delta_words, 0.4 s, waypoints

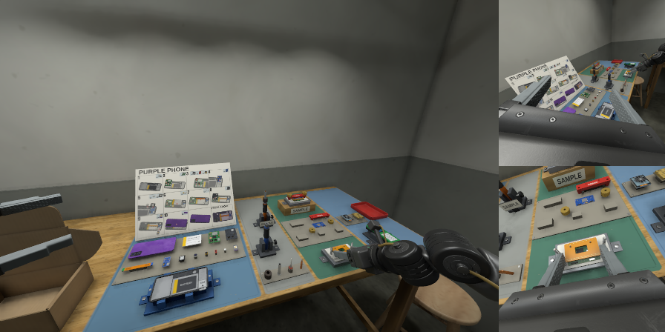R 341 469 462, -19 62 76, 97 0 24, 65. L -373 199 276, 64 7 77, 70 36 -62, 110. Base. Camera 509, 0 31 95, 100 0 0

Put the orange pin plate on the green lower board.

R down 4 close 10 L right 0
